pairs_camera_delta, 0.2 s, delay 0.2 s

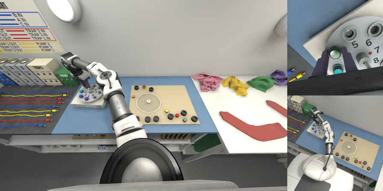R -442 -74 745, 1 64 76, 93 27 -24, 31. Base. Head -2 50. Camera 600, 0 -64 -76

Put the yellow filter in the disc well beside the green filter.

position x=+2 y=-13 z=-16 rotation rx=+0.1 ry=+0.0 rz=+0.0 | base forward=+0 left=+0 turn_left=+0.0 | head pan=+0.1 tilt=-0.1
